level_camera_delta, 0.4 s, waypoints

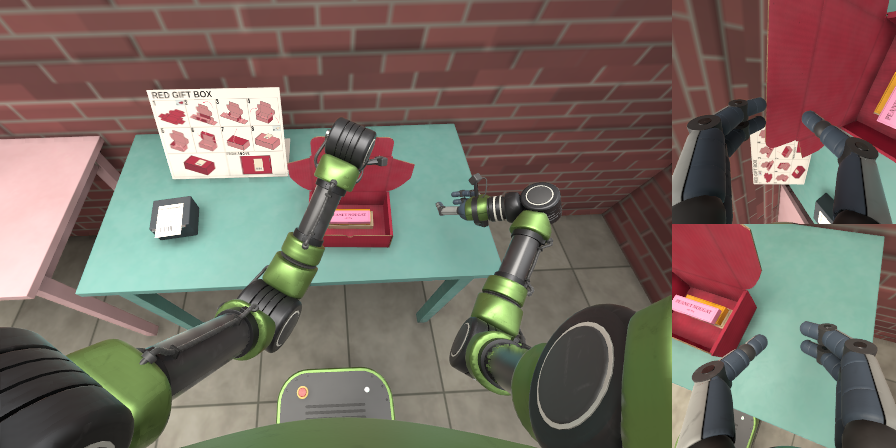R 314 721 490, -29 71 64, 91 0 41, 36, tips 0 -27 146, 12 26 147, -12 26 147. L 28 591 557, 1 53 85, 0 85 -53, 39, tips 0 29 145, 12 -27 146, -12 -28 146. Base. Camera 906, 0 86 50, 100 0 0

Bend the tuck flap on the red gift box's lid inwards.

R499499500500500500504t500497500i500504500m500504500 L500501520498500501501t500500500i500499500m500500500 B500500500
